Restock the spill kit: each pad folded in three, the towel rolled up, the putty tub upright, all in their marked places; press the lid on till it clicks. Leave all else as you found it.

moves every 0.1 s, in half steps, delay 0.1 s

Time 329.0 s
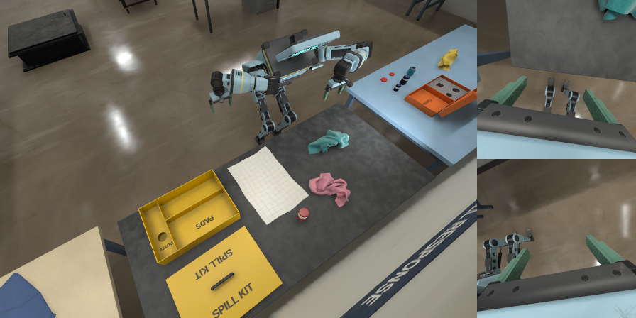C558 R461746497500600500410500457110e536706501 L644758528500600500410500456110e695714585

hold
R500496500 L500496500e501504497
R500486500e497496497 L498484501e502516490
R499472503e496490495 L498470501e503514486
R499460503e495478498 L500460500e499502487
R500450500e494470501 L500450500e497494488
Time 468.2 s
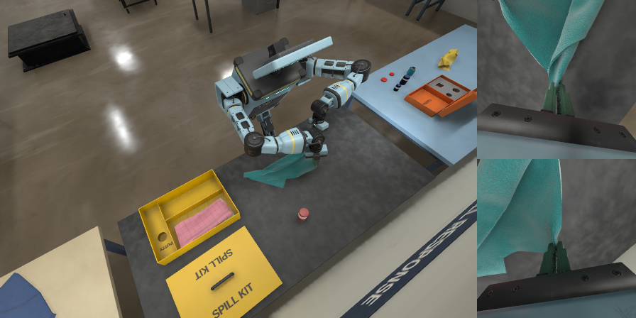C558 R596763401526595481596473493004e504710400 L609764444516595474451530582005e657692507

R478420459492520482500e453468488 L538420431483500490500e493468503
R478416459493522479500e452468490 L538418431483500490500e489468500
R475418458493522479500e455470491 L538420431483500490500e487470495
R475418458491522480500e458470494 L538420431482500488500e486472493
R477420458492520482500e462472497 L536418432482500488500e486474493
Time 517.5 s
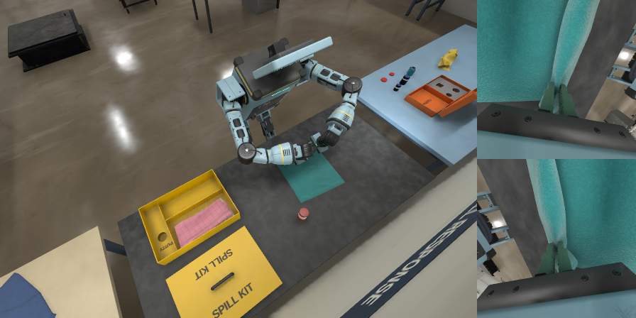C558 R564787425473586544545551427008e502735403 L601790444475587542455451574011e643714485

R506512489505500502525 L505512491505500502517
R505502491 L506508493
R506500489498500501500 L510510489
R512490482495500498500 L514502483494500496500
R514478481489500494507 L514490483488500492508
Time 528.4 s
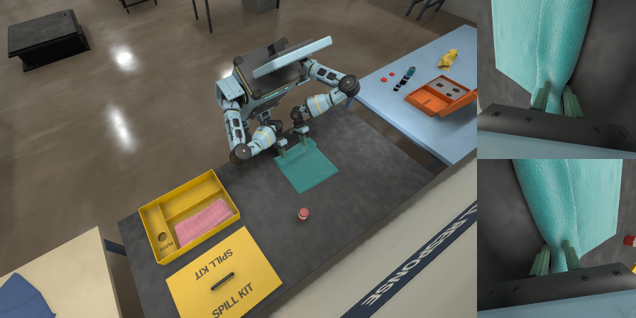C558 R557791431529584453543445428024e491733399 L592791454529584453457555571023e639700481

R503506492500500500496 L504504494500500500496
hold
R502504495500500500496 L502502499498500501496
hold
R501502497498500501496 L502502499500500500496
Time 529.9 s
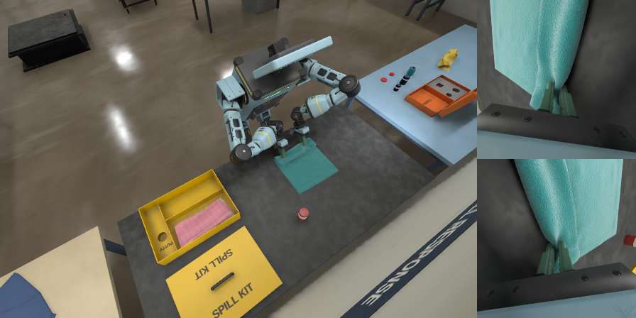C558 R556790432526587458545451425010e490732399 L592791456526587458455549575011e640697483

R472494547530500520497 L478494540529500518506
R485484522532500519500 L491484519531500517500
R502466495531500517500 L504468494531498517500
R511462480530500520500 L511462480532498519500
R516466478530500520500 L513466475530500520500
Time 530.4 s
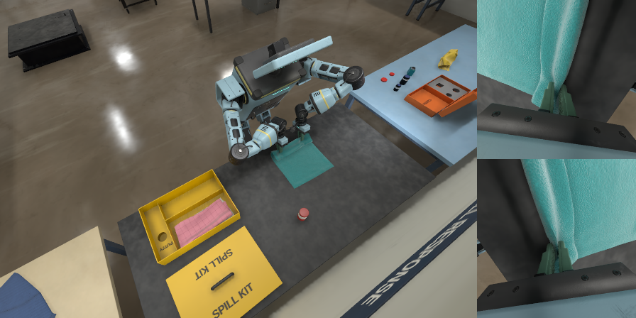C558 R552785438510598484551481416009e487728398 L589785461511598485449519584010e645689490

R519470474531500517500 L517472473529500518506
R518478471531500517500 L518478471529500518500
R519488468529500518500 L517488469529500518506e506518499
R521496467529500518500 L519498468530500520500e500528489
R519506468529500518500 L519508468529500518506
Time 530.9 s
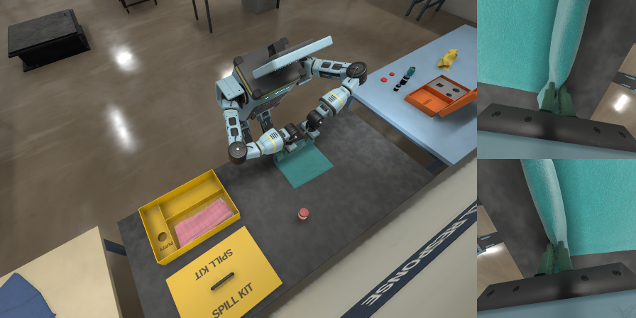C558 R557778430492599512551514415009e489726398 L594779452493599512448486584008e647692492

R518516471529500518500 L518516471529500518500
R517524473529500518500 L514522472529500518500
R516532476529500518500 L513530475529500518500
R513536479529500518500e544520516 L512536477529500518500
R510536483527500517508 L510536483527500517510
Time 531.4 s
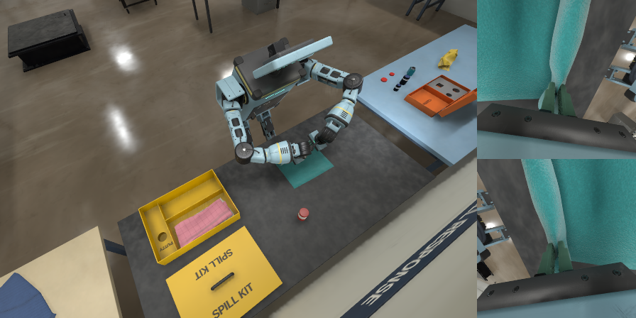C558 R562784423476589539546546424009e499731401 L598785445477589539453454576008e643708484

R508524488516500511500 L506524489516500511508
R504510494504500505522 L503508492503500503518
R503500492 L505498491500500500500
R506496489 L507496491499500498500
R511488484494502496500 L509490485494500496500
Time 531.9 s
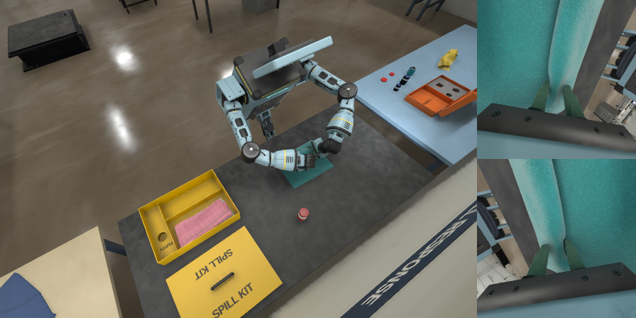C558 R563788420470583548543556429033e504733403 L600789442471583548457444571032e640713481

R510478483488502492506 L512478482489500494507e503470503
R506460489479500487500 L509458490480500489500
R501446497473498483503 L500446500472500481503
R494448511470500480500 L494450511467500479500
R487462521468500481503 L488464523468500481503
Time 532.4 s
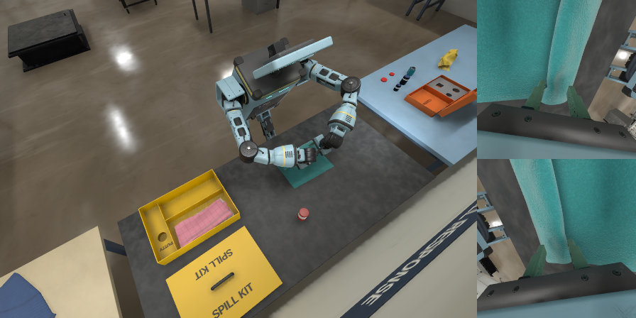C558 R565779417480592532548538421042e497725399 L601779439481593532452463579042e644699487

R484468524468500481500e477488492 L487470525470500480500e515436535
R485472526470500480503e465470489 L487472525470500480500e506436530
R482484525470500480500 L485482526468500481500
R484494524471500482500 L484494524471500482500
R491500515483500490500 L491500515483500490500
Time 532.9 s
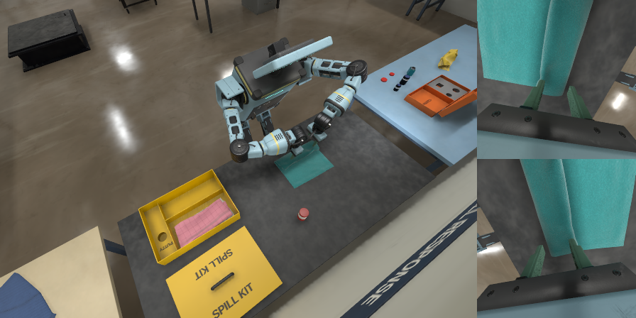C558 R561772424498600503552503414048e489719397 L597772446499600503448497585045e646684495

L497500503495500498503
R502500499500500500500
L502500499
hold
hold
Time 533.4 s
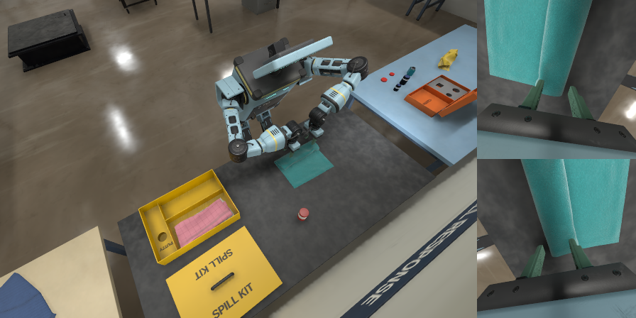C558 R560772425501600498552497414048e488719397 L597772447501600498448503585048e646683495

hold
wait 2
R492534506486500493500 L494532507487500490500
R485564515473500483503 L488562514472500481500
R484572518471500482500 L486570517471500482500
R488562512477500486497 L488562514477500486500
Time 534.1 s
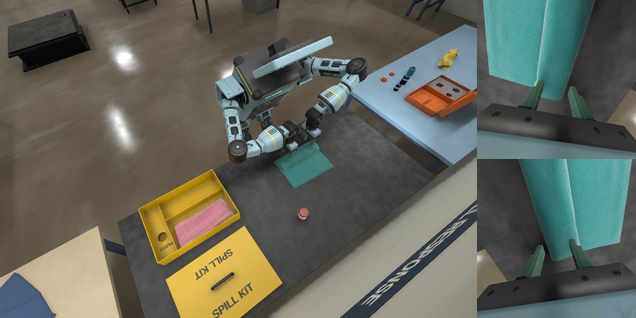C558 R558780427509598485551483416051e487725397 L595781449510598485449518584048e643685491

R494554507485500491500 L494554507486502493500e486528473
R498542501491500495496 L499544498491502495496
R505524491485500491500e503510503 L505524491483500490500
R509508485473500483496e502500499 L509508485473500483496e497530488
R511502484467500479500e508508503 L510502483468500481500e496536486
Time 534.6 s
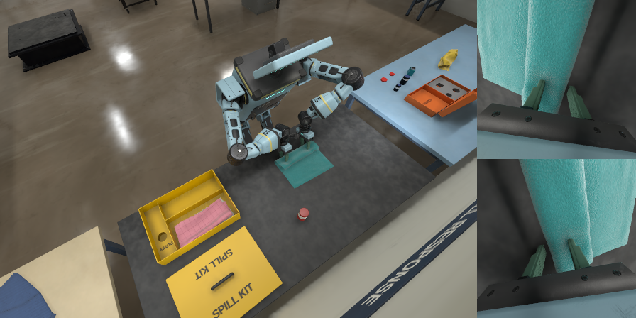C558 R558791427518593469548464420040e487730398 L595791449519593469452536580040e641693485

R510504483469500483496 L510504483468500481496e498542486
R513508479480500489500 L513508479479500487500e501540493
R509510481491500495496 L510508483491500495496e501520497
hold
R503508492499502498496 L505508491497500499496
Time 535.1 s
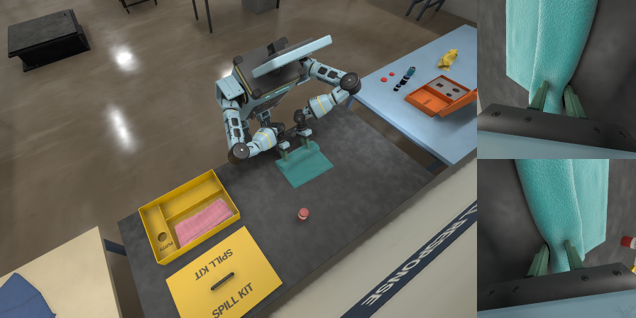C558 R559790426528584454544446428033e488731399 L596791447528584453457555572032e641698483

hold
R503508492497500499496 L504506494500498500496
hold
R502506495500500500496 L502504495500500500496
hold
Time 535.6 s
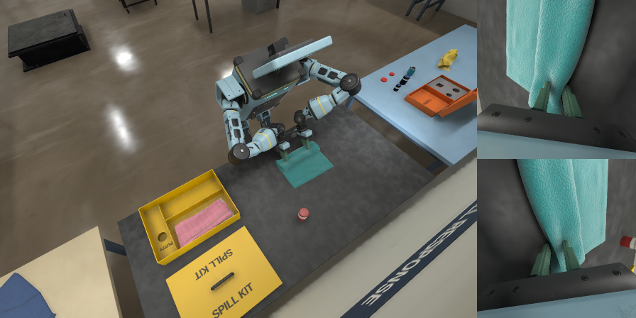C558 R559791425529583453543445429021e488731399 L596791447529584453456555571021e641699483

R503504497500500500496 L501502497500500500496
hold
R501502497500500500496 L502502499500500500496
R502502499 L500502500
R500502500500500500496 L500502500502500499496
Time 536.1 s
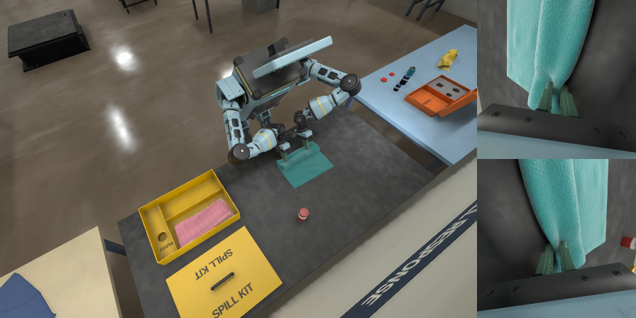C558 R560791424529583453543445429014e488732399 L596792446529583453456555571015e640699483

hold
R497502499501500502497 L503502501
hold
R497502499 L503502501500500500496
L503502501
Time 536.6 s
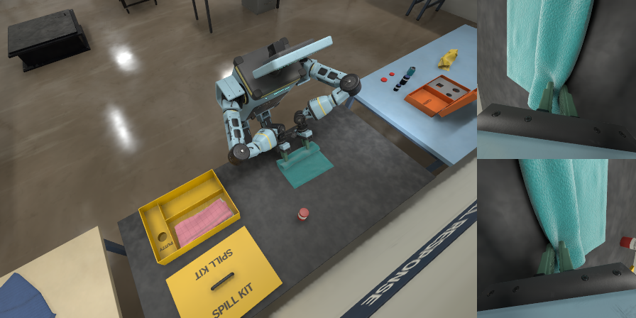C558 R560791424529583453543445429010e488732399 L596791446529583453457555571013e640699483

R497502499501500502497
hold
L503504501502500499497
R492500508503502503500 L498500510505500502500
R476492536516502511500 L479492537517500510500
R463488562527500517500 L463488562526500515497
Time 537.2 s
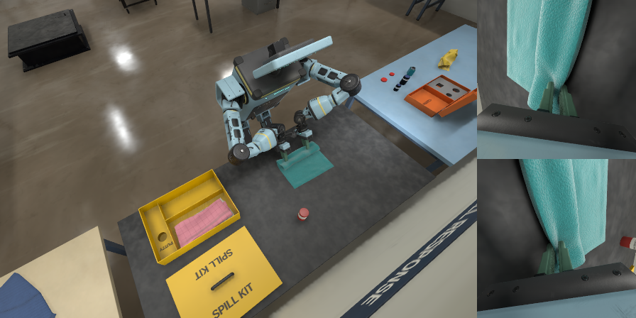C558 R559790426527585454543447427009e488731399 L596791448528585454456553572012e641698484

R456492574530500520500 L456492576531500517500e502480506
R462492562530500520500e500498500 L463492566532500519497
R481476528530500520500 L485478531532500519500
R504460494530500520500 L505464496531500517500
R512462482532500519500 L512462482531500517500
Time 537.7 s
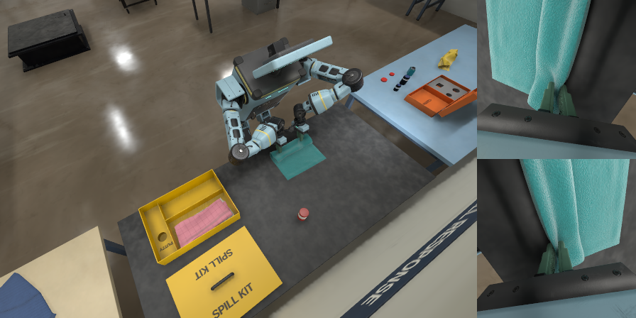C558 R551786439512597479550476417008e487729398 L588786461513597479450524583010e644691489

R515464474531500517500 L514464477532500519500
R516470471529500518500 L516470471530500520500
R520478470529500518500 L519478468529500518500
R521488469529500518500 L519490468531500517497
R519498468529500518500 L519498468530500520500
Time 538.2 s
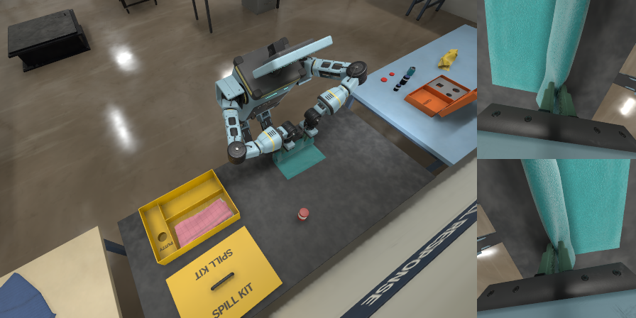C558 R556778431495600508551509415008e488725397 L592778453496600508448491585010e648691493

R517508469529500518500 L519508468529500518500
R519518472529500518500 L518518471529500518500
R517528473529500518500 L514526472529500518500
R516534476529500518500 L515534474529500518500
R513538479529500518500 L513540479529500518500e469558463
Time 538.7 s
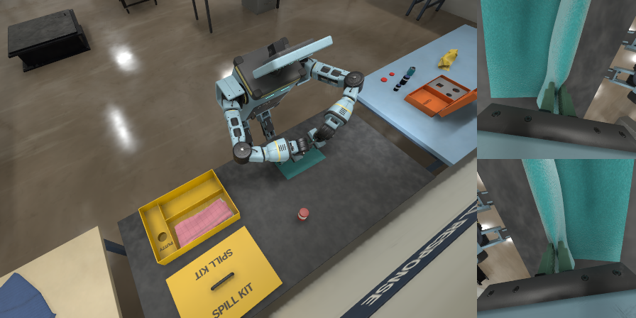C558 R560782423478591535547541422008e496730400 L597783445479591535452459578009e644706486

R509538485524500516508e539520516 L508536483524500516507
R506522489512500508500 L504520489515500509500
R505506491503500501518 L504506494505500502516
R505500491 L505500491
R506496489 L508496488497500497500
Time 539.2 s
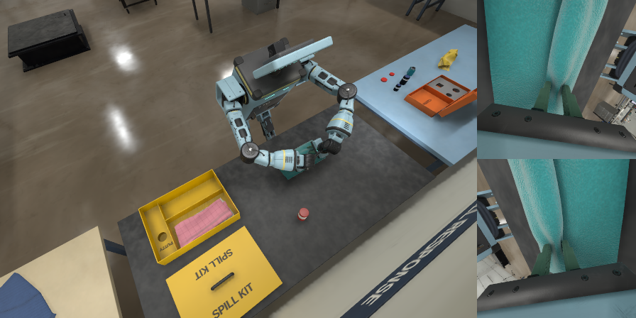C558 R563788420471583548543556429033e502733402 L599789442471583548457444571033e639713481

R511486484494500496500 L511488484494500496500
R511472484486500493507 L511474484486500493507
R505454491477500488500 L507456491477500486500
R498446501471500482503 L499446503471498482503e526426530
R492452512470500480500 L491452515468498481500e527426536
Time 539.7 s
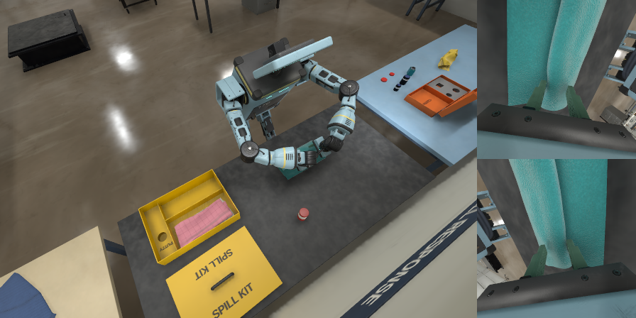C558 R564780417477590537547543423043e499726400 L601781438478590537453457577043e643703485

R487464521470500480504 L488464523468500481504
R484470524468500481500 L487470525470500480500
R484472524468500481503 L485472526470500480503
R484484524468500481500 L483484527468500481500
R487496521473500483500e481484495 L486496523473500483500e498458516
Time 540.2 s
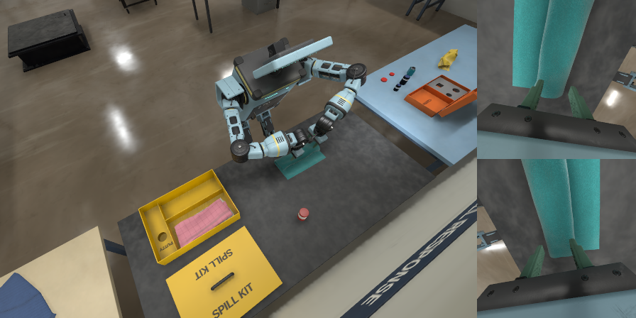C558 R561771423495600507552508415050e489720397 L597772445496600507448491585050e647687494

R494500511487500490500 L493500514485500491500
R497500503
R500502500500500500500
hold
R500500500
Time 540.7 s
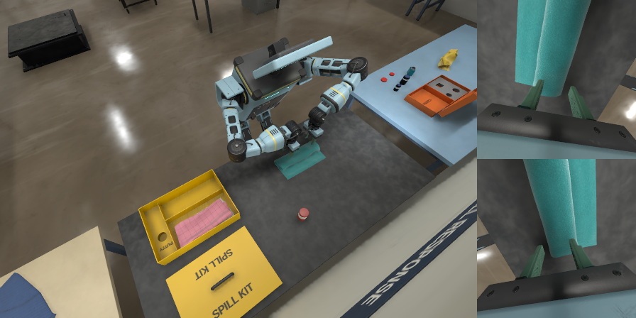C558 R559771425502600498552497414050e487719396 L596772447501600498448503585050e647684495

R499510503497500497500 L501510502497500497500
R493540509483502492500 L497540508484500487500
R489564516472502486500 L493564514473500483500
R488570518473500483500 L491570515473500483500
R493562514479498487500 L491564510477500488500
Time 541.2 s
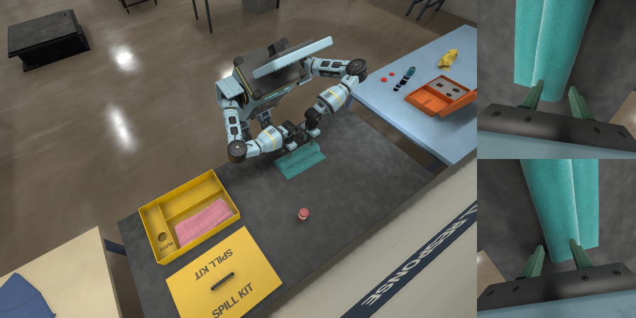C558 R558781427509598484550481416050e486725397 L595781449510598485449518584050e644687490

R496554506488500492500 L495554504486502493500
R499540498491500493496 L501538497491502493496e492522482
R506520489482500488500 L507518491482500488500
R509506485471500484496 L509506485473500483496
R508504483468500481500e511506504 L511504484468500481500e494534485
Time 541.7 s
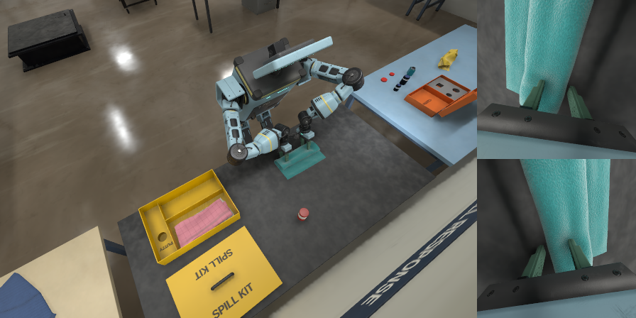C558 R558791427520593468547462420042e487731398 L595791449520593468452538579042e641694485

R508506483471500482496 L510506483471500482496e502552490
R510510478483500490500 L513510479483500490500
R512510482492500497496 L511510480492500497496
R511512480
R508510488499502498496 L508508488497498499496
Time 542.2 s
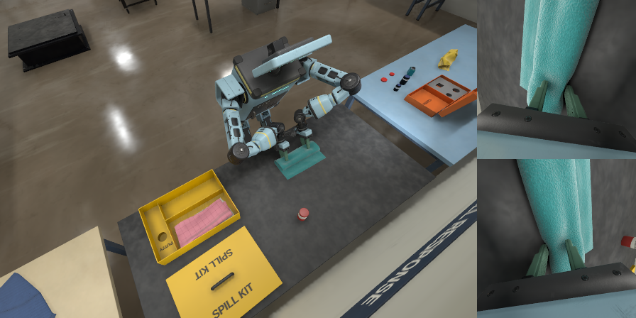C558 R559790426528584453544446428035e488731399 L596791447528584454457554572034e642699484

hold
R505508491497500499496 L506508493499500498496
R505508491497500499500
R504506494499500498496 L505506496500500500496
hold
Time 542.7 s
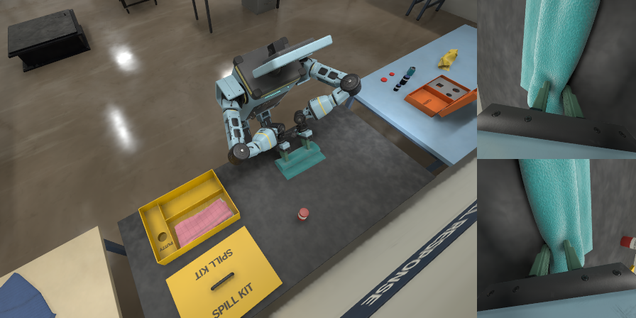C558 R560790425528584453543445428025e488731399 L596791446529583453457555571023e641700484

R502506495500500500496 L503504497500500500496
R503506497
R501504497501500502496 L504504498502500499496
R498504496
R498504496500502500496 L504502500500500500496
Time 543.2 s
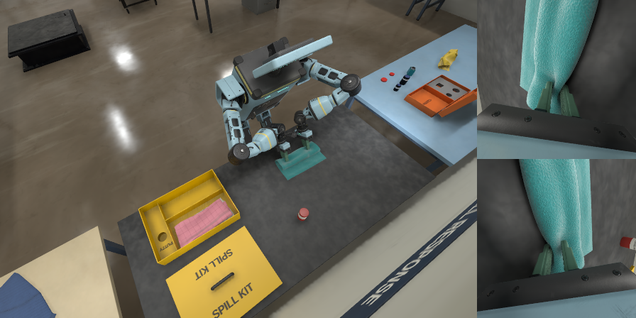C558 R560790425529583453543445429020e488731399 L596791446529583453457555571017e641700484

R498506496
R498506496501500502496 L504504500502498499496
hold
L504504500502500499497
R497508497501500502496
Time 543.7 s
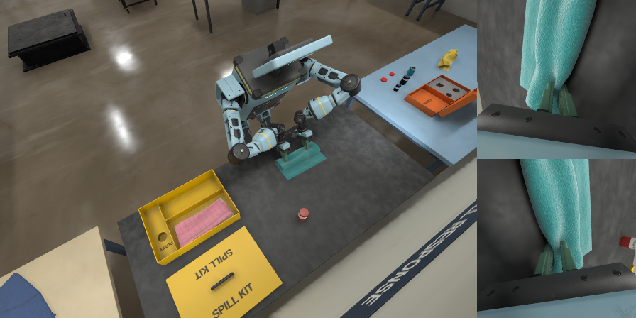C558 R560790425529583453543444429016e488731399 L596791446529583452456556571012e642700484

L504504500502500499497
hold
L503504501503500501497
R486504517510500509496 L490498522511500506500
R472498545520500515500 L469490550523498512500
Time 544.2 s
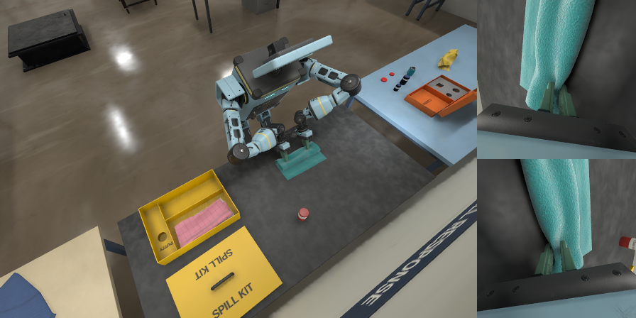C558 R560790425529583453543445429015e488731399 L596791447528584453456555571011e642700485

R461498565528500519500 L458490570531498515500
R458500568530500520496 L456496576531500517500e504484505
R471488543531500521500 L472486551532500519500e509476516
R493472509533500521506 L495470513532500519497
R507462486533500521500 L510462487532500519500
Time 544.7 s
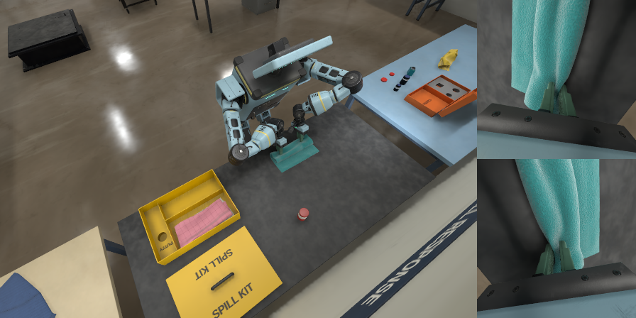C558 R552787438515596475550471418013e487730398 L587787461515596477450528582010e645694489

R513462479532500519500 L515462478532500519500
R516464476529500518500 L515466474531500517500
R516472471529500518506 L516474471529500518500
R520484470529500518500 L517484469529500518500
R521494467529500518500 L519494468530500520500
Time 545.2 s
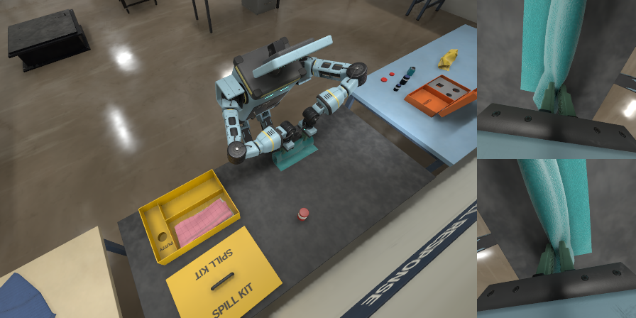C558 R555779431498600504552505415012e487725397 L592779454498600505448495585009e648692493

R520504470529500518500 L517504469530500520500
R518512471529500518500 L517512469529500518500e490538478
R517524473529500518500e535516506 L516522471529500518500e483542470
R516530476529500518500e540516511 L516530476529500518500
R514534477529500518500 L512536477529500518500
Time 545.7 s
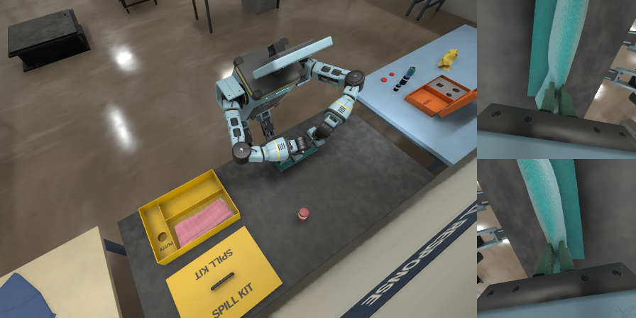C558 R560782423481593532548537421012e495728399 L596782446481593532451462579009e645704487

R510544483529500518510 L508542483529500518508
R508532488520500511505 L506530489521500513500
R505512491507500506514 L505514491506500504524
R503502492 L506504493500500500500
R504500489 L507500491
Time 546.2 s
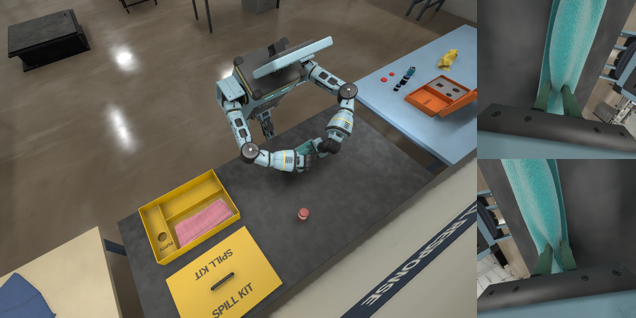C558 R563789419471583548543556429030e503733403 L599789442471583548457444571033e640714482

R509492485495500498500 L509492485497500497500
R512482482491500493507 L510482483491500493507
R510464487482500488500 L510464487482500488500
R502448495473500483522 L503448497473500483523e524434525
R497448503471500482500 L499446503470500480500e524426531
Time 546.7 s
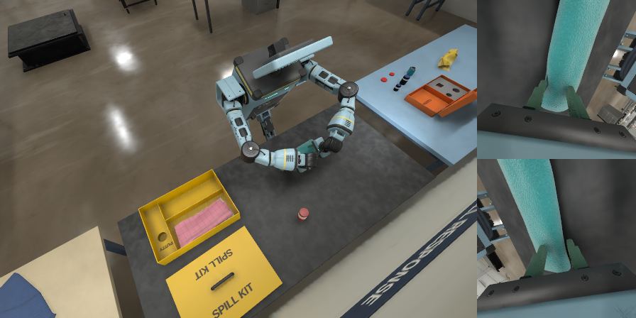C558 R565783416476589539547546424047e500728400 L601783439476589540454454576047e643706484

R493458509471502482531 L495458509470500480531e520434531
R494468511471502482500 L494470511471500482500
R494470511470500480532 L494472511471500482531
R494480511471500482500e470476491 L494480511471500482500
R491492510471500484500e478480494 L495490513471500482500
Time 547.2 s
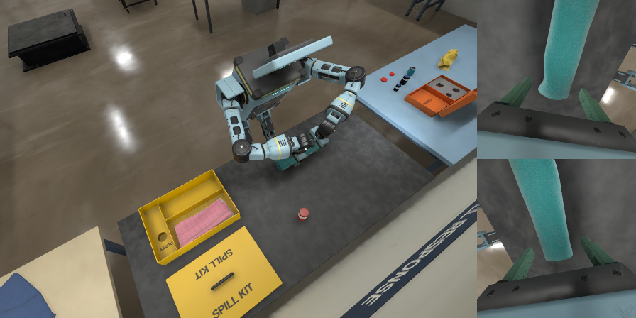C558 R563773418493599511551513415106e491720397 L599773441493599512448486584106e647690492

R494500507480500489500 L496498511480500489500
R499500503491500495500 L497500503491500495500
hold
R500500500
R498502501
